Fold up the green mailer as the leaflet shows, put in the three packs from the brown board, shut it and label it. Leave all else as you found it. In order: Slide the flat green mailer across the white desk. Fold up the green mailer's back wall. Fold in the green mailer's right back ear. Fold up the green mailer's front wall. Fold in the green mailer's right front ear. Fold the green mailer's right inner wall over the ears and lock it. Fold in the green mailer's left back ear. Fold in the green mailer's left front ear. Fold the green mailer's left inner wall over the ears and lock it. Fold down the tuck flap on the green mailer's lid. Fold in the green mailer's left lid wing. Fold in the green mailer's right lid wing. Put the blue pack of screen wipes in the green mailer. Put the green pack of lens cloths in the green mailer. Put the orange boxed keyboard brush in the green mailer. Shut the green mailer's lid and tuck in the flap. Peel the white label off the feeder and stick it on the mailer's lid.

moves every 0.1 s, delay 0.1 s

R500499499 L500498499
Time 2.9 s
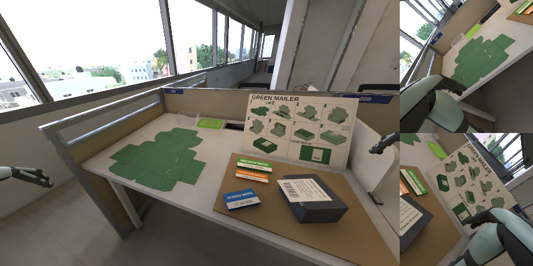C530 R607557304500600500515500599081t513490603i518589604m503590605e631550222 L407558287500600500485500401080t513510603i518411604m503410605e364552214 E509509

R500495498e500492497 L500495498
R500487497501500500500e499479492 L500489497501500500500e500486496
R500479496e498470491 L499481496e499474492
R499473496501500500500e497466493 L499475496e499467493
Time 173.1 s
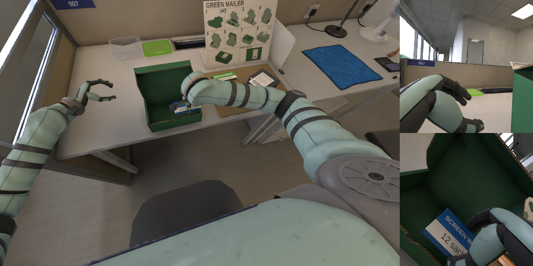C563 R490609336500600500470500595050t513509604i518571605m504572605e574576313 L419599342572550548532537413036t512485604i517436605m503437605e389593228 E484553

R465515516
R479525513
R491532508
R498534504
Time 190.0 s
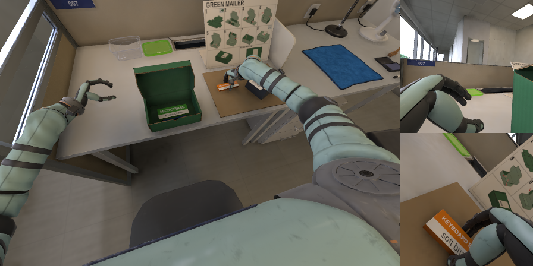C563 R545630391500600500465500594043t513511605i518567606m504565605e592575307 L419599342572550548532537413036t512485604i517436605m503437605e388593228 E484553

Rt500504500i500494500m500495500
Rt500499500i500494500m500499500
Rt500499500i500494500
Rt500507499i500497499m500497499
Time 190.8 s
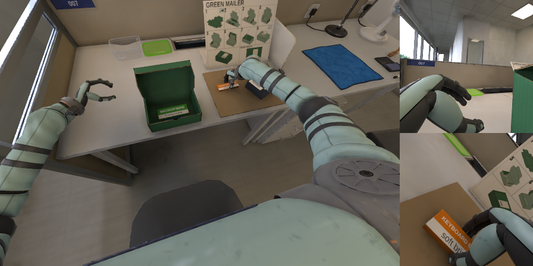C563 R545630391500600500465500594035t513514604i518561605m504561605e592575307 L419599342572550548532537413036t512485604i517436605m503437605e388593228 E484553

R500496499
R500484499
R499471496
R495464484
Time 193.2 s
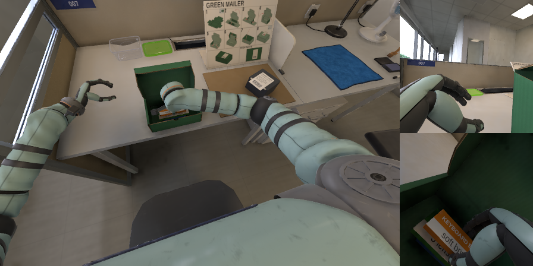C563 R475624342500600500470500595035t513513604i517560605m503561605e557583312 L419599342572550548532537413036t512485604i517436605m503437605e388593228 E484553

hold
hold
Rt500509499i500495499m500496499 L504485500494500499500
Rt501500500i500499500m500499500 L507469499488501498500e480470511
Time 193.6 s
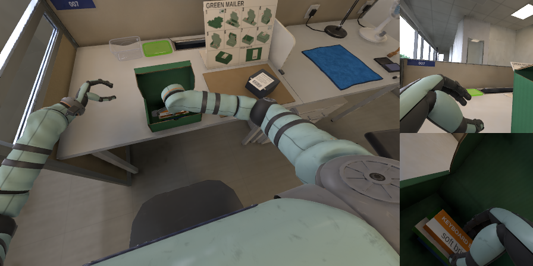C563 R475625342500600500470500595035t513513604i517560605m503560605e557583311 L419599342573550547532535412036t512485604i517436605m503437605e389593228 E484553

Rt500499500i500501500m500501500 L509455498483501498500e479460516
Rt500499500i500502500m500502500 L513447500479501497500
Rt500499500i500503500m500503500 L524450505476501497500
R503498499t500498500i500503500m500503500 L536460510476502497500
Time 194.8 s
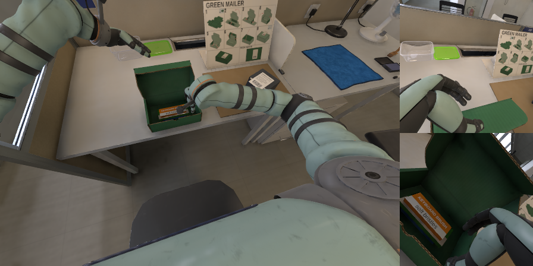C563 R499609338497600505465494593052t513507604i517571605m503571605e579577311 L462569357581559498527460413036t513485604i517436605m503437605e397554272 E484553

R560493519506493502500 L506507506
R551492518506493502500
R538493514505495501500 L499499498
R525495509503497501500
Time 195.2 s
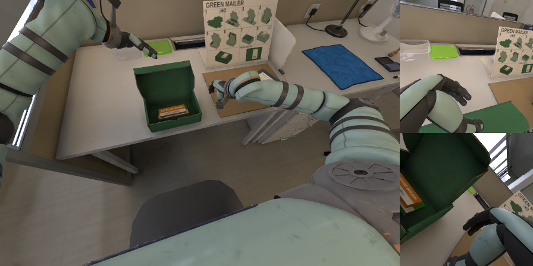C563 R525606347493599514455484588052t513507604i517571605m503571605e610565297 L464571360581559498527460412036t513485604i517436605m503437605e401555275 E484553

R512497505
hold
hold
hold
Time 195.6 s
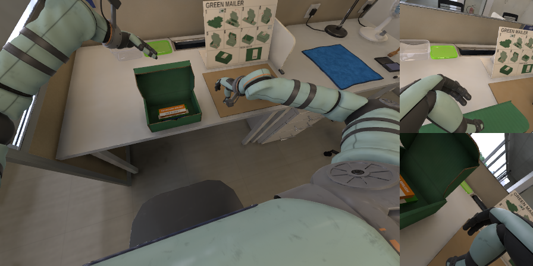C563 R528605349492598515455483587052t513507604i517571605m503571605e613563295 L464572360581559498527460412036t513485604i517436605m503437605e402555275 E484553

hold
hold
R500498499 L499498498
hold
hold
L499498499
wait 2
L501508495
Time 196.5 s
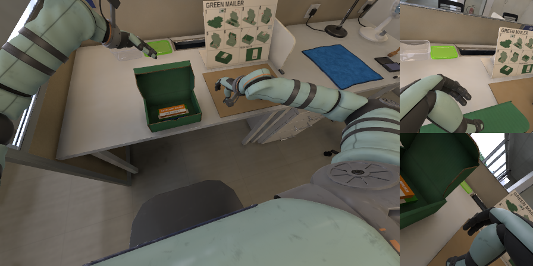C563 R528605349492598515455483587052t513507604i517571605m503571605e613563295 L464571360581559498527460412036t513485604i517436605m503437605e401555275 E484553

L502518491501499500500
L503521487505499502500
L504519482509500504500
L507516475515501506500
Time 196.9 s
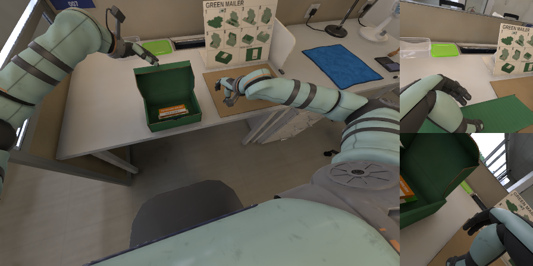C563 R528605349492599515455483587052t513507604i517571605m503571605e613563295 L465578357580560501529464411036t513485604i517436605m503437605e399559272 E484553

L509515470521501509500
L509516469525501511500e490535475
L509518471527500512500t498499500e497543473
L509520473528500512500
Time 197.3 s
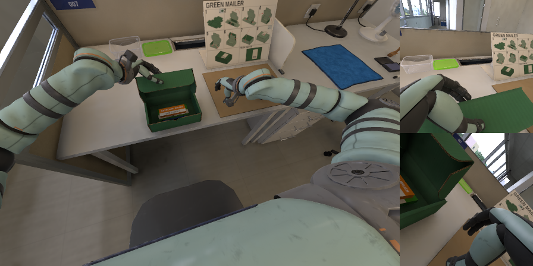C563 R528605349492599515455483587052t513507604i517571605m503571605e613563296 L468586345569568523531501405037t514486605i517436605m504436606e393575259 E484553

L509521475529500513500t497499500
L509523476528498513500m500501499
L508525478528497513500t497499500
L507528480527497513500e523544458
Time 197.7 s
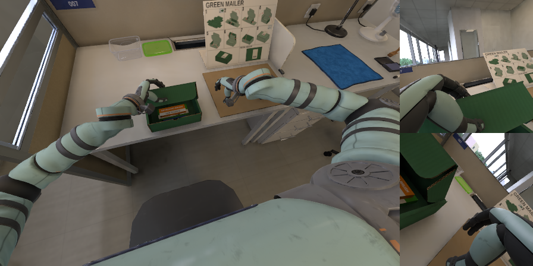C563 R528605349492598515455483587052t513507604i517571605m503571605e613563296 L471594336557566549528540413037t514485605i517436605m504435605e397591248 E484553

L507529481526496514500t497498500m500502500e526539458
L506528485522494513500e529534462
L505526488515494510500m500503500
L504515491499494506500t498499499
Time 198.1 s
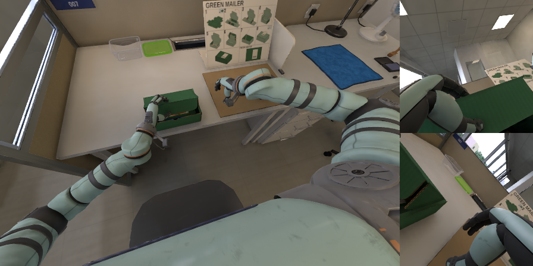C563 R528605349492599515455483587052t513507604i517571605m503571605e612563296 L474606329541553574521574436037t513485605i517436605m504435605e407608231 E484553

L503505494482493501500i501501500
L503502495473493500500m500504499
L504503495471494501500t500499500m500505499e514500521
L505507494474493505500t502500500e521502520
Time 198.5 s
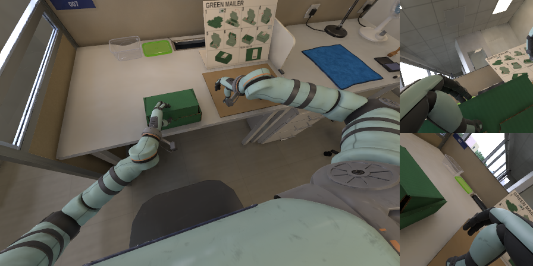C563 R528605349492598515455483587052t513507604i517571605m503571605e612563296 L475611326530572563525558422036t511484604i518437605m504435605e415611233 E484553

L505510495478493508500
L503511496484495508500t501501500i499500500
L502510497490496507500
L501506498495497505500
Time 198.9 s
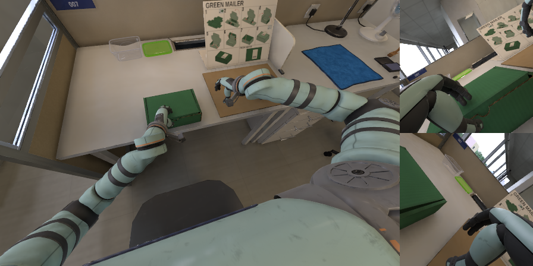C563 R528605349492598515455483587052t513507604i517571605m503571605e612563296 L476616324519588543528537411035t512484604i518437605m504437605e422613237 E484553

hold
Lm499502500
Lm499501500
R501497500501501500500t500504500i500498500m500497500 L499497499t500503500i500497500m499498500
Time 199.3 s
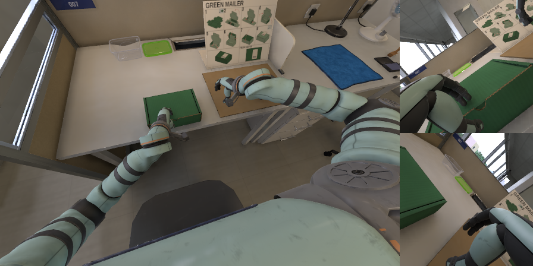C563 R528605349492598515455483587052t513507604i517571605m503571605e612563296 L477618324514591540528535411035t512485604i517437605m503438605e426614238 E484553

R510493504506510498500t500509500i500492500m500492500 L499487499500501500500m500497500
R519488508512520497500t500512500i500488500m500488500 L497477500500504501500m500496500
R524484510515526497500t500502500i500499500m500499500e497510500 L490477504499513506500e477486517
R526483512516529496500t500507499i500497499m500498499 L483482508498523512500e455473523
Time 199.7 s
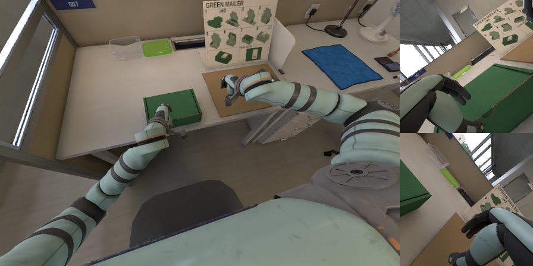C563 R534602353498596527472473592034t513516605i517563606m503563605e612565295 L476612324515591538523535409040t512487604i517434605m503435605e426613239 E484553

R526485514517529496500t500502500i500496500m500496500 L479487510498528514500m501499500e447465522
R526488514517529496500t500503500i500495500m500495500 L478490510498530515500e448459518
R527491513517530496500t500499500i501500500m501500500 L479491509498530515500e453455516
R528494513517530495500t500507499i500496499m500499499 L479491509498530514500
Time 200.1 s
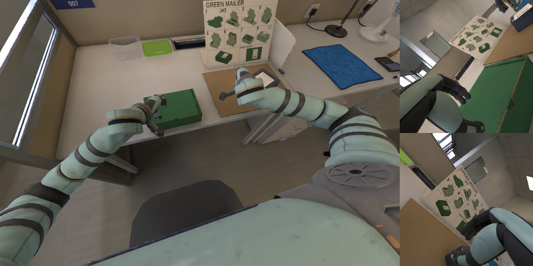C563 R547596360519587546510452587029t513519604i517560605m503560605e609572295 L467607328508595531476532408041t512488604i517434605m504434605e406599248 E484553

R527499514517530495500t500501500i500498500m500499500 L479491509497530514500
R526502515518529495500t500503500i500497500m500498500 L479490509497529514500
R526509514518528494500t501508498i500494499m500496499 L478491510498529514500
R524516513519526493500t500499500i500501500m500499500 L479491510498529514500
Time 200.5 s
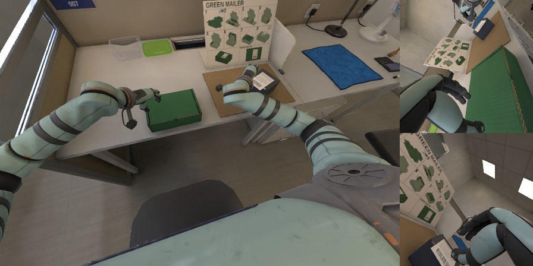C563 R560596367545572552540431561024t513522604i518558605m503559605e598587295 L458604332499597525433518428041t512488604i517434605m504434605e391579254 E484553

R517527509518518490500 L482491508498525512500e497476512
R509536504515509487500e479519494 L487493505499519509500
R504534500511503488500e483517492 L493495502499511505500
R501525498508500491500e487511495
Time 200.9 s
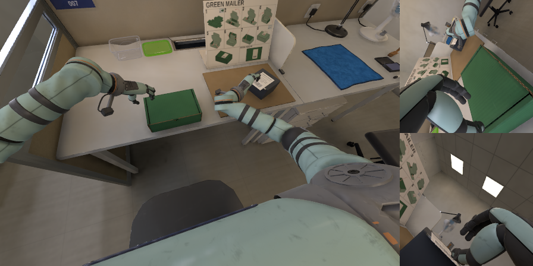C563 R567609371567551554539414532025t513521604i518559605m503558605e588596293 L451601335492597525411504454041t512488604i517434605m504434605e389568258 E484553

R500513498504499495500
R500503499
hold
hold
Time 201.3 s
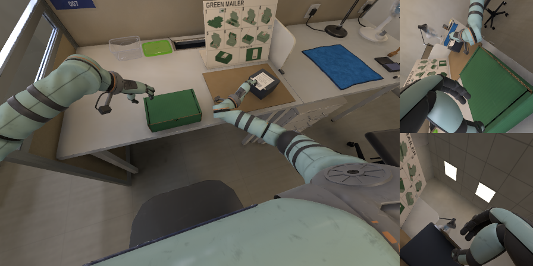C563 R567614371569544557534410528025t513521604i518559605m503558605e585599291 L451601335491597524411503455041t512488604i517434605m504434605e389567259 E484553

hold
hold
L501499500
hold
L500499499
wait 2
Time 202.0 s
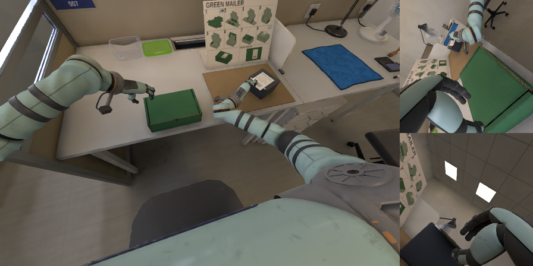C563 R567614371569544557534410528025t513521604i518559605m503558605e585599291 L451601335491597524411503455041t512488604i517434605m504434605e389567259 E484553

hold
R508499505
R515500511
R516500512
R513500510
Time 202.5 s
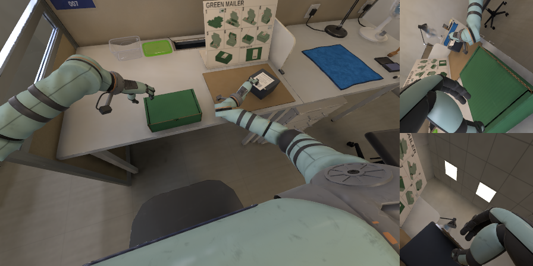C563 R570614373569544557534410528025t513521604i518559605m503558605e586598292 L451601335491597524411503455041t512488604i517434605m504434605e389567259 E484553

R508499505
hold
hold
hold
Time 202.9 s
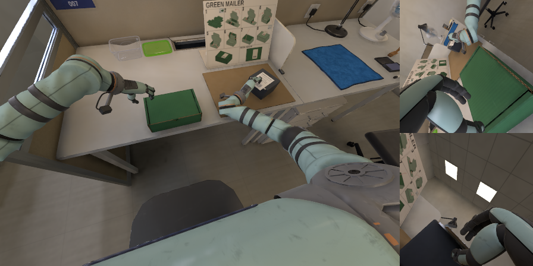C563 R574615376569544557534410528025t513521604i518559605m503558605e587596293 L451601335491597524411503455041t512488604i517434605m504434605e389567259 E484553

Rt500501500i500498500m500498500
Rt500504500i500496500m500496500
Ri500496500m500496500
Ri500496500m500496500
Rt500503500i500496500m500496500
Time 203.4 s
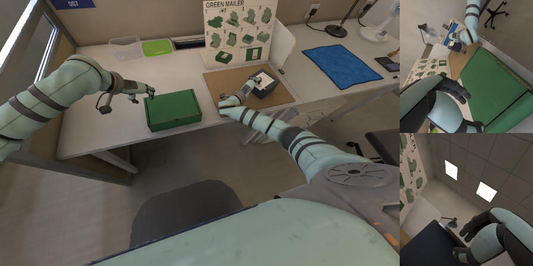C563 R574615376569544557534410528018t513524604i518555605m503554605e587596293 L451601335491597524411503455041t512488604i517434605m504434605e389567259 E484553

Rt500503500i500496500m500496500
Ri500496500m500495500
Rt500503500i500495500m500495500
Rt500503500i500495500m500495500
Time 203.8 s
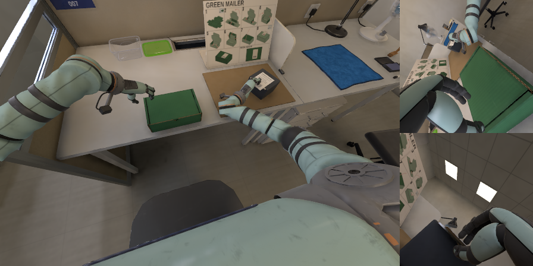C563 R574615376569544557534410528010t513527604i518550605m503549605e587596293 L451601335491597524411503455041t512488604i517434605m504434605e389567259 E484553

Rt500503500i500495500m500495500
Rt500503500i500495500m500495500
Rt500503500i500495500m500501500
Rt500504500i500500499m500501499
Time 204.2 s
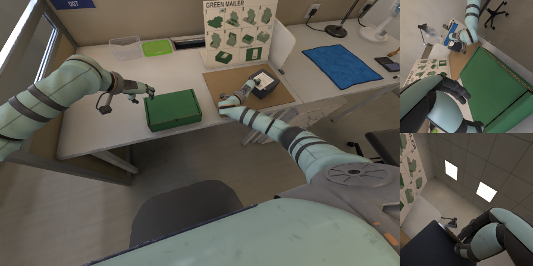C563 R574615376569544557534410528003t513530604i518546606m503546606e587596293 L451601335491597524411503455041t512488604i517434605m504434605e389567259 E484553

Ri500501499
R500498499t500504500i500501499
R499489498t500504500
R498477497
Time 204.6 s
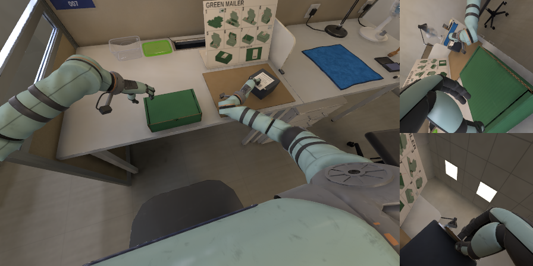C563 R574613376569544557534410528000t513534604i518547605m503547605e588596293 L451601335491597524411503455041t512488604i517434605m504434605e389567259 E484553

R496468496502500499500t500503499i500497499m500499500
R493462494503500497500t500506497i499495498m500498499e506491506
R487459490504497494500t501508496i499493497m500497498e507489506
R478461486505493492500i499494498m500497499e506491504
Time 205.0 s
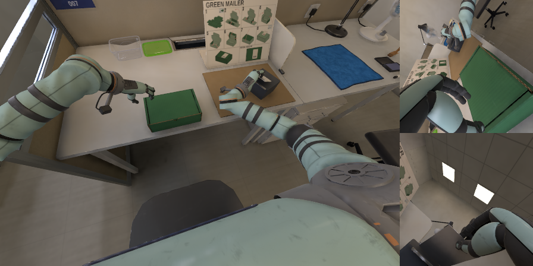C563 R571600374570540559531409526000t513536604i518545605m503546605e590594294 L451601335491597524411503455041t512488604i517434605m504434605e389567259 E484553

R463474479505486493500t501508497e505494502
R450488473503479495500e503497502
R444496470502476495500e500497504
R443498470501476495500e496496507
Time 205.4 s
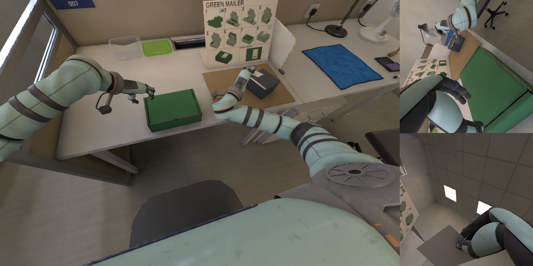C563 R550590363553530579514405527000t513536603i517545605m503546605e593591295 L451601335491597524411503455041t512488604i517434605m504434605e389567259 E484553

R444500472501476495500e492495509
R446501473501477496500e489494511
R448502475501478496500e486494513
R449503478500479496500e484495514
